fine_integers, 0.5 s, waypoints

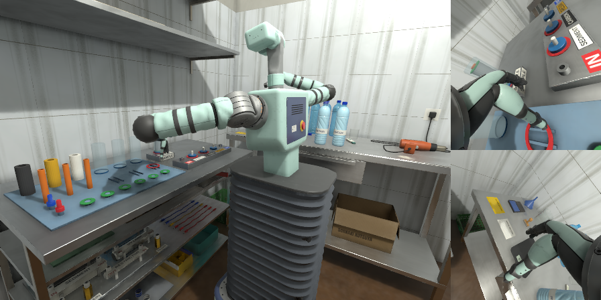R 270 -505 314, 0 0 -100, 50 -87 1, 81, tips 13 -10 103, 18 89 104, 3 90 105. L 547 173 70, 0 -1 -100, -60 80 -1, 80, tips 13 7 104, 20 -86 105, 5 -86 105. Base. Camera -337 857 393, 56 -78 -26, -81 -59 3
26956,-50546,31365,30298,8120,58,8060,1262,-1035,10330,1782,8899,10428,340,8963,10528,54693,17253,6965,9839,-29768,123,8019,1296,682,10441,2003,-8573,10530,544,-8622,10493,0,0,0

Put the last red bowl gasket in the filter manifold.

26946,-50488,31383,30289,8114,42,8060,1258,-1031,10331,1785,8896,10429,337,8961,10529,55702,23370,4472,9465,-29948,22,8060,1248,754,10381,1997,-8567,10532,545,-8600,10495,10,-8,0
